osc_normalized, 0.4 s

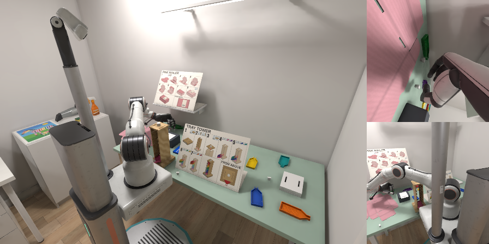R 649 365 850, 4 -80 -60, 100 5 -1, 12, tips 25 43 154, 25 91 157, 9 62 105, -14 57 93, -30 55 85. Base. Camera -291 -649 1561, 66 62 -42, 66 -75 -5

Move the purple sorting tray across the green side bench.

[0.305, -0.404, -0.107, -0.096, -0.009, 0.122, 0.81, 0.000, 0.000, 0.000, 0.000, 0.000, 0.000, 0.000, 0.000, 0.000, 0.000, 0.000, 0.000, 0.000, 0.000, 0.000, 0.000, 0.000, 0.000]
